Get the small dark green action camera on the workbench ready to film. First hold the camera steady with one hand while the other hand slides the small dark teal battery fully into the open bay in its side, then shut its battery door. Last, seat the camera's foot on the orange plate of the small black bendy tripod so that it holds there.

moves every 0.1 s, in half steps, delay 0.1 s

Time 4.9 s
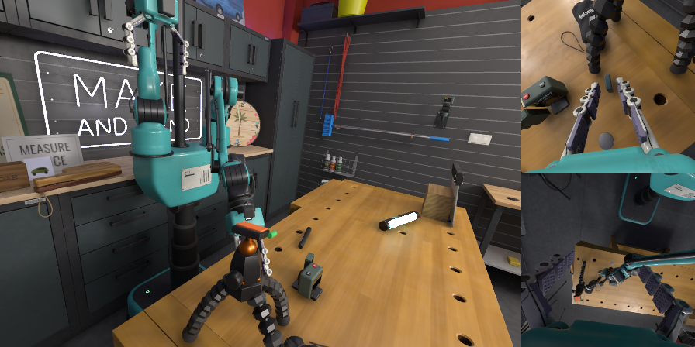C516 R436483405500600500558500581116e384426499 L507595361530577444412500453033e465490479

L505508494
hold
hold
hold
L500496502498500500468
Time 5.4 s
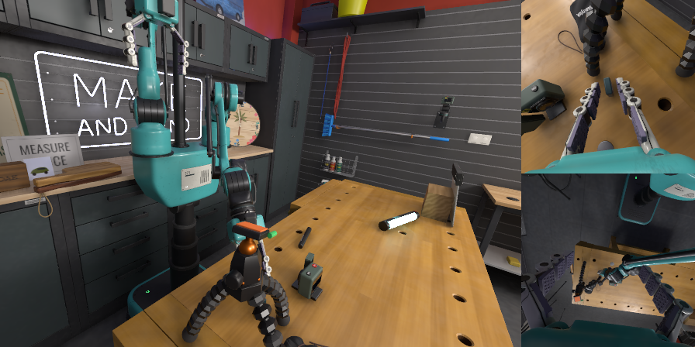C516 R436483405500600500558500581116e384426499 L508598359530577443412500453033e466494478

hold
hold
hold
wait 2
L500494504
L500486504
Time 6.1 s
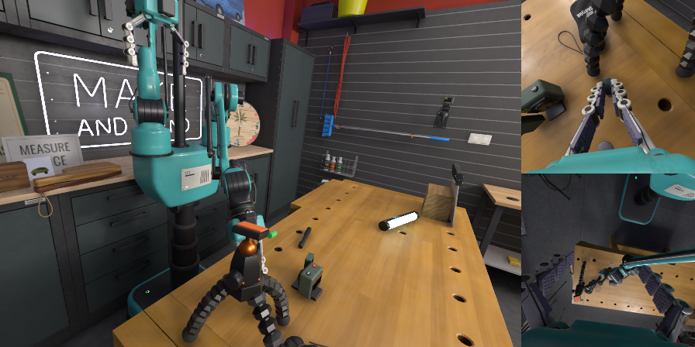C516 R436483405500600500558500581116e384426499 L508598359530576443412500453012e466494478

L498474504
L495458510
L493444515
L490436521
L488434525
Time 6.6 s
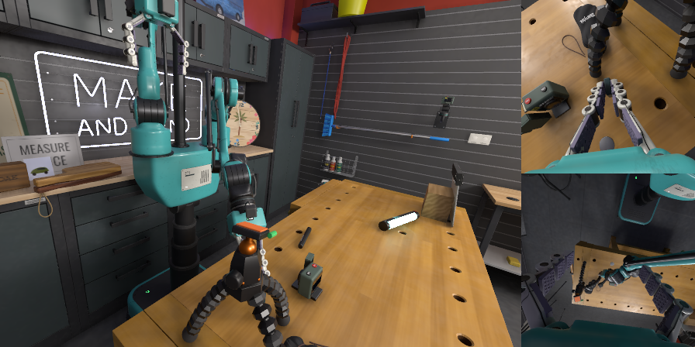C516 R436483405500600500558500581116e384426499 L508594359530576443412500453012e465489479

L488444521
L490458517
hold
L497486506
hold
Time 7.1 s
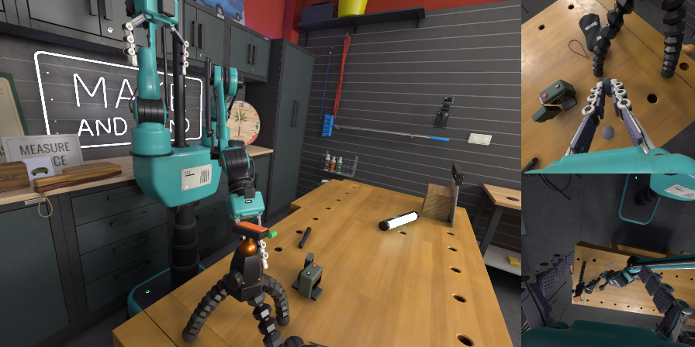C516 R436483405500600500558500581116e384426499 L506584363530576443412500453012e464480482

hold
hold
L497480514500496504500
L496462524499494508500
L498440542499488516500
R502498504 L503426554496482522500
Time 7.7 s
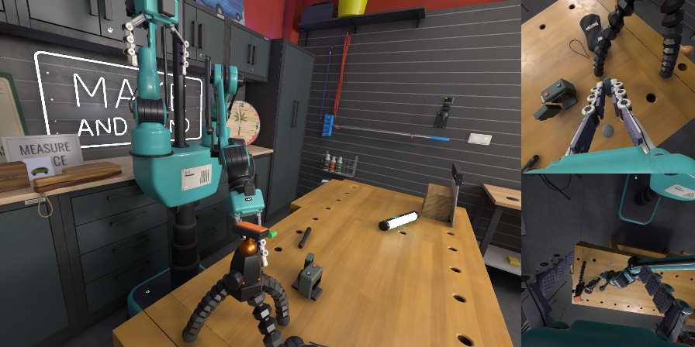C516 R436484405500600500558500581116e384426499 L506582364530577443412499452012e464477483

R514508501500506500500 L511422561495474530500
R531520495500512498500 L517424562495470534500
R557542487500524496500 L525430562495470538500
R580562477500534496500 L529432561495470538500
R599576472501542494500 L535436561493470540500
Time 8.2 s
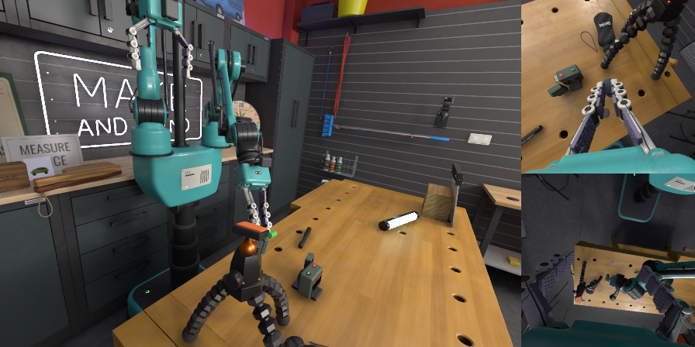C516 R440486404501600501563499578116e385426497 L508568375524580446423482439012e465463492

R607584471501548494500 L535436561493468538500
R609584471499550494500 L539440562493468538500
R609586471499550494494 L539440564495468538500
R607586471499548492500 L541442562495468540500
R609586471501548492489 L543442562493468540500
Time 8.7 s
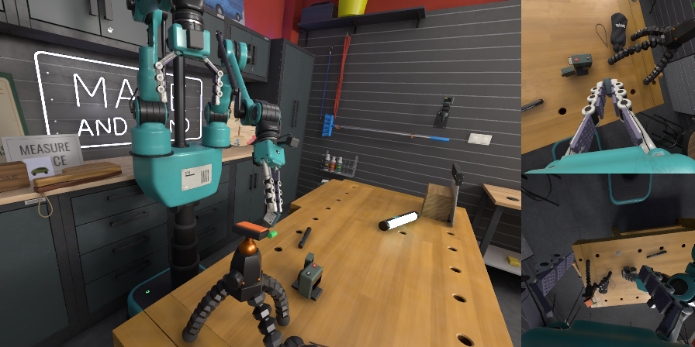C516 R458501398503600500582497558116e394426483 L514558385515583446443463427012e469453502

R607586471501548492500 L545444562493468538500
R607586471501550492495 L547444562493470538500
R607588471501550492500 L547446562495470538500
R607588471499550492494 L547446562495470540500
R605590471499550492500 L549446560495468538500
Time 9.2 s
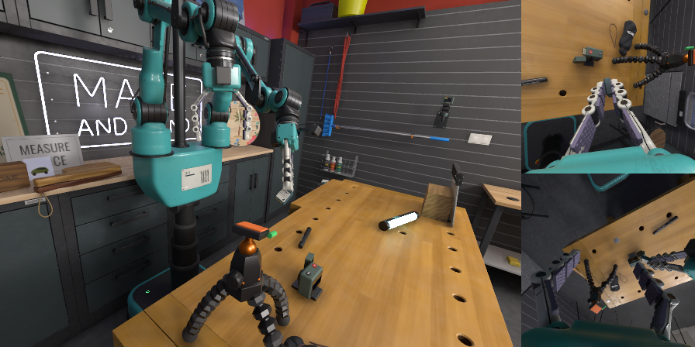C516 R481521391508600499597493524100e408429469 L524546398504583445474448419012e472446512

R605590471499548492494 L551446561493468538500
R603590471501548492500 L551448561493468538500
R603592471501548492494 L551448561493470538500
R603592471501550492500 L551450561493470538500
R601594471501550494493 L549452558495472536500
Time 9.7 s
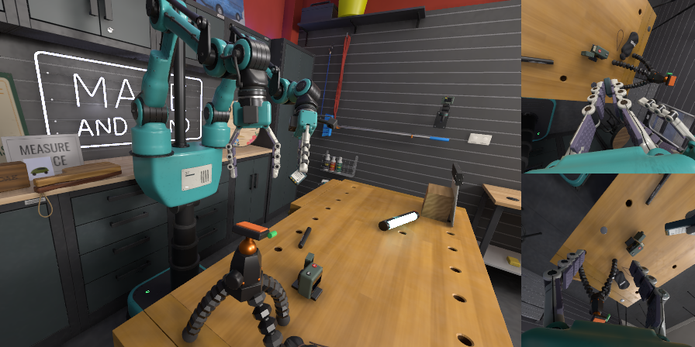C516 R502539384511599496599489491083e424438456 L534537409494581442506442419012e476443520

R599596472501550494500 L540460550495476530500
R597598472501548494494 L529470537496482522500
R593602472499548492500 L516480521
R589604472499546492500
R581606473499538494500
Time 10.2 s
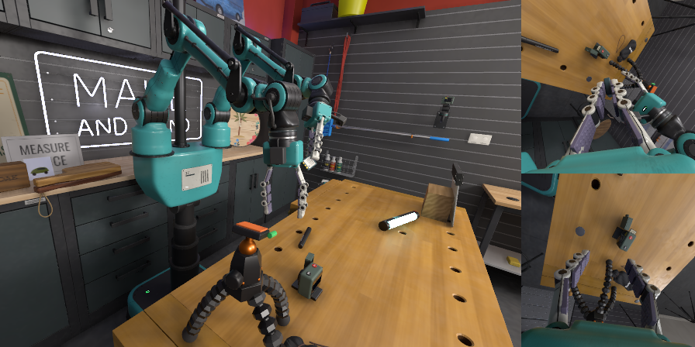C516 R520557379512599493591486462070e440454446 L541530417489578438528443423012e478441525

R570604476500530496500
R552588482500520496500
R533566489
R514538495498506498500
L498496504
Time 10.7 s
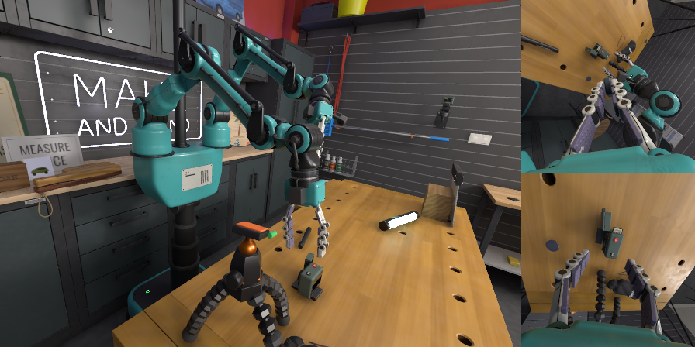C516 R535579373513599490579483441070e451472440 L542530417488578438530443423012e478441526

hold
hold
hold
R500496502
hold
hold
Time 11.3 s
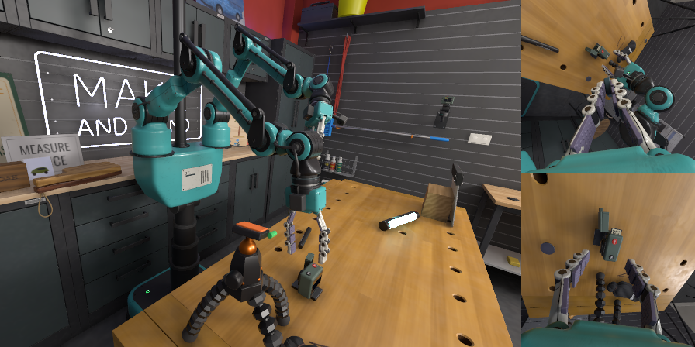C516 R536581373514598489578483441070e452474439 L542529418488577438530443423012e479441526

hold
hold
R498494504
R498492504
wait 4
R502512500
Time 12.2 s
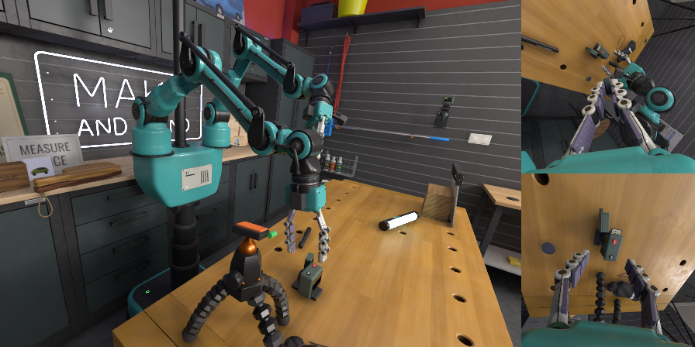C516 R536581373514598489579483441070e452474439 L542529418488577438530443423012e479441526

R504532498
R508554495502500498500
R511570493
R511572493
R508566495
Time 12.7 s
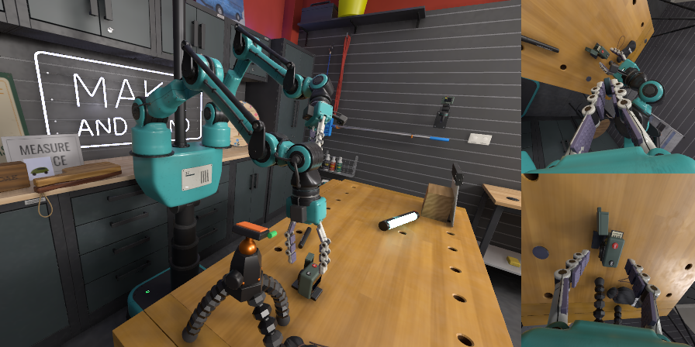C516 R537589372514598490578483440070e454479438 L542529418488577438530443423012e479441526

R506550497
R502534498
hold
R500506502
hold
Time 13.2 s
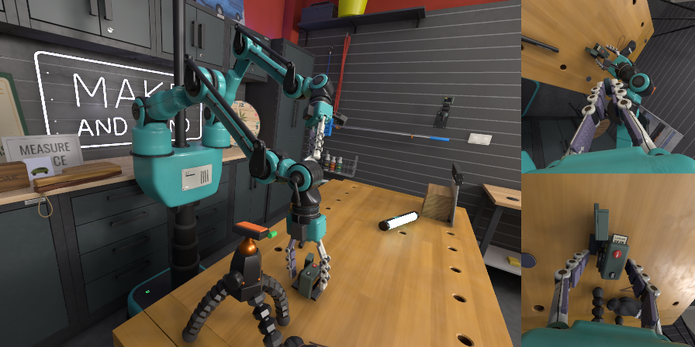C516 R538598371514598490578483440070e456487436 L542529418488577438530443423012e479441526

R500498502500500500460
R500496502500500500460
R498496502500500500460
R498496502500500500460
R498498502498500500490
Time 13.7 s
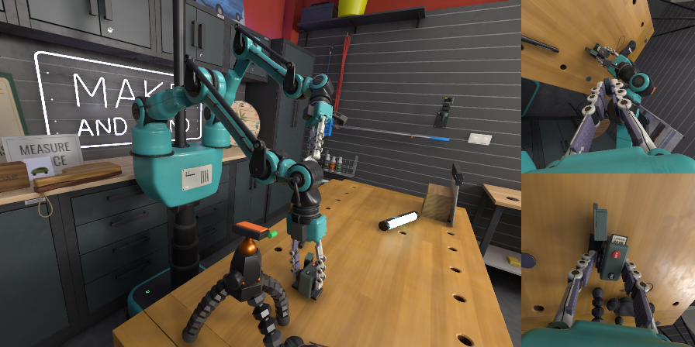C516 R538598371514599490578483440044e456488436 L542529418488577438530443423012e479441526

R500502500498500500490
R502500500498500500490
R500488502498500500490
R493474507
R477460528
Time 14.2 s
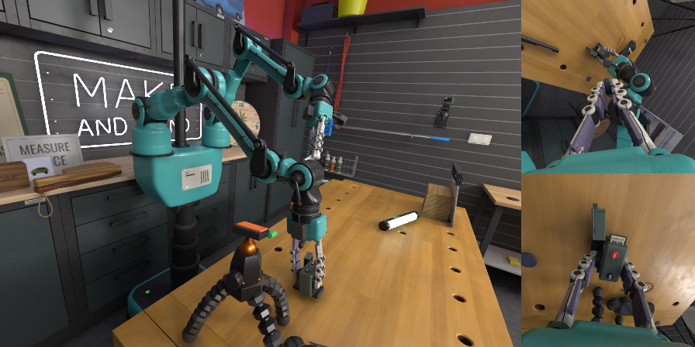C516 R538598371514599490579483440042e456488436 L542530418488577438530443423012e479441526

R457450551
R442462569
R435482577
R444512567502500500500
R459534553
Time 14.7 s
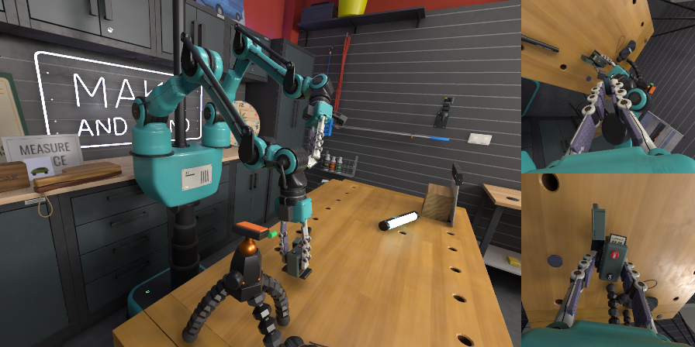C516 R530592381515598489578482441042e453474440 L542529418488577438530443423012e478441526

R475538532
R486530517
R493516507
R495506506500500500527
R498502504
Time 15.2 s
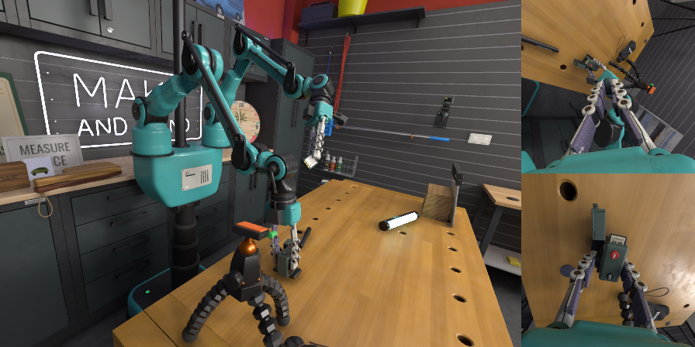C516 R526598386514598490578483440042e453472441 L542530418488577438530443423012e479441526

hold
hold
hold
R498496500506500499500
R498498500512498495500
R498498498523496490500
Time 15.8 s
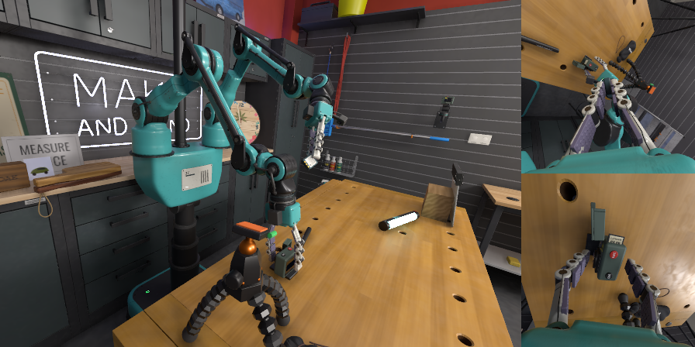C516 R526598387514598490578483440069e453473441 L542529418488577438530443423012e479441526

R498498500531496487500
R498498500538494483500
R496496498542494482500
R496496498544494482500
R496496498544496482500
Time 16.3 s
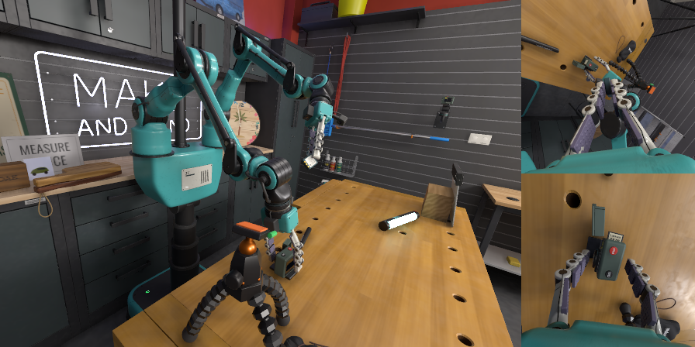C516 R525599386523597510579488440069e450476435 L542529418488577438530443423012e479441526

R498498498544496482500
R498498500544498482500
R498496500542498482500
R496496500540498481500
R496496500531498485500
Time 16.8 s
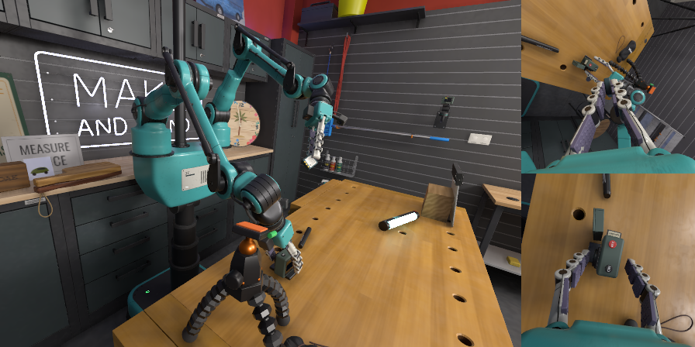C516 R525599386532588535579495439069e447487426 L542529418488577438530443423012e479441526

R498498500525498488500
R498498502
hold
hold
hold
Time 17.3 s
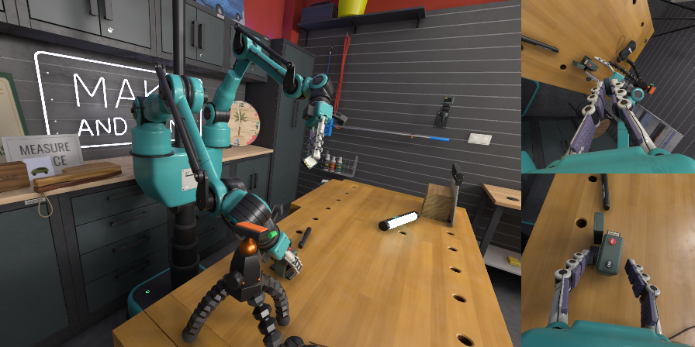C516 R525599385539577551580500440069e445496421 L542529417488578438530443423012e479441526

hold
R498496504500502500500
R495498506500504500500
R493498507500504502500
R491498507
hold
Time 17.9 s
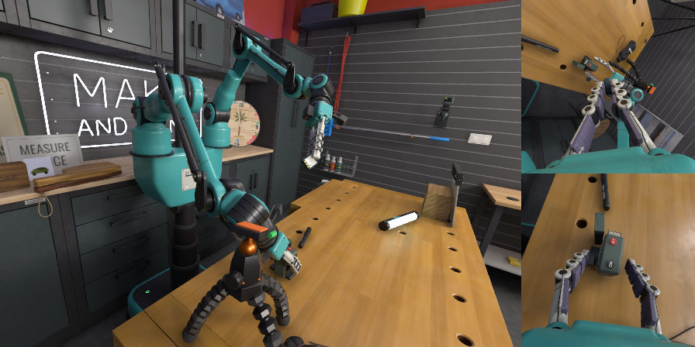C516 R524599386540576551579500439069e444495421 L542529417488577438530443423012e479441526

R495496506500502500500
R498496504
R500496502500500500460
R500496502500500500460
R500496502500500500460
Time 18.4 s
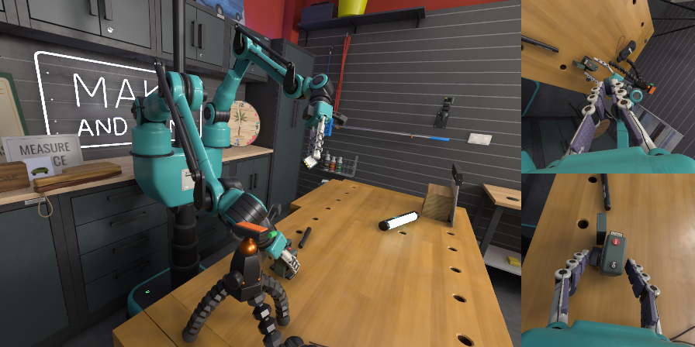C516 R524599386540576551578500438069e444494421 L542529418488577438530443423012e479441526

R500496504500500500460
R500496504500500500460
R500496504500500500490
R500494502500500500490
R500484502500500500490
R500470502
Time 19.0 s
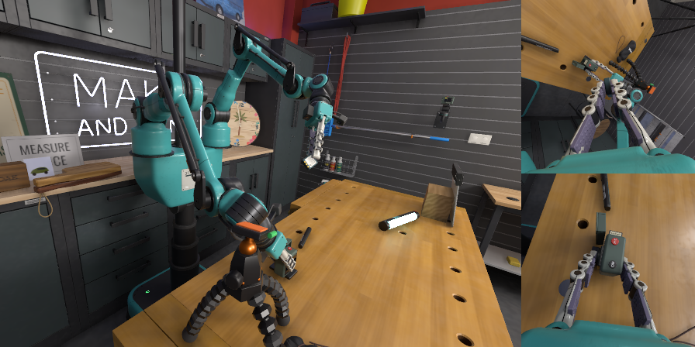C516 R524599386540576551578501438042e444494421 L542529418488577438530443423012e479441526

R498448502
R498432504
R498432504
R500444504
R500464502
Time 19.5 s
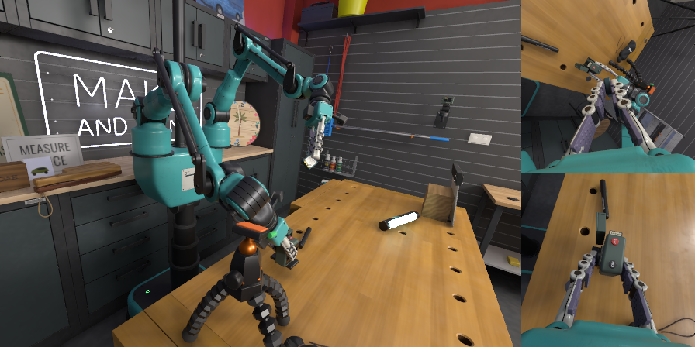C516 R523590386540577551578501438042e443487423 L542529418488577438530443423012e479441526

hold
hold
hold
hold
R488482503501504494500 L496506504502498504500
R474466504499508488500 L492516501505498508500
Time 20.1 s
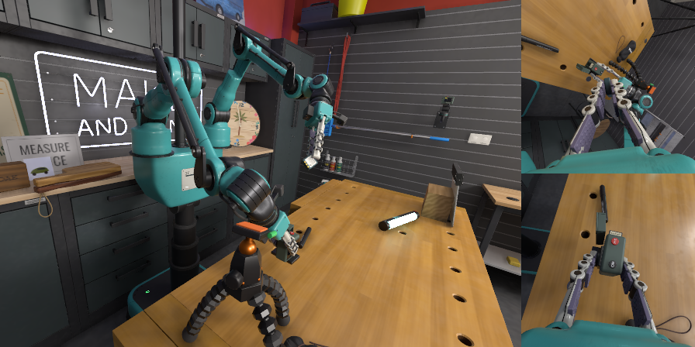C516 R524587386540576551578501438042e443485423 L542530417488578438530443423012e479441526

R449438506500516480500 L484534497509496517500
R431416508500522472500 L477544492514494523500
R415400509501526466500 L469550485516494525500
R409392508501528462500 L464550481518494528500
R409392508501526462500 L458548476517494530500
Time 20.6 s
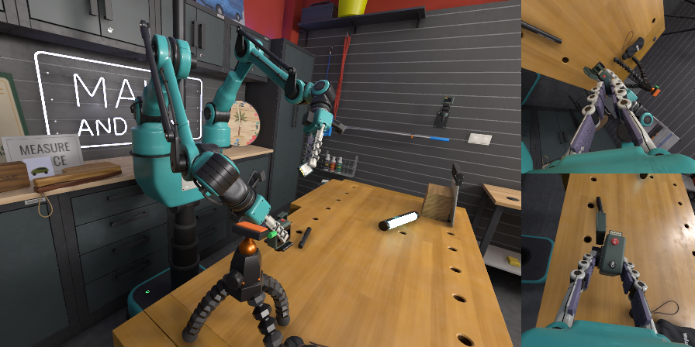C516 R516578386552572546572492431042e434470425 L540535416483579441537450422012e482445522

R415398507503526464500 L454542474517492530500
R431416508503520470500 L450536470517492530500
R449436506502516478500 L449530467516492527500
R471462506 L449524465512494521500
L449520465
